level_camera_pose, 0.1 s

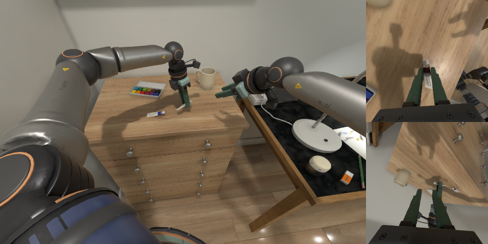R 140 319 462, -37 66 65, -70 26 -67, 26. L 12 431 539, 19 98 3, 56 -8 -83, 18. Camera 481, 0 71 70, 100 0 0
R535580365463566565430526433026 L503608385519598503556492417018

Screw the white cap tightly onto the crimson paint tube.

L501612386509599508574499433016
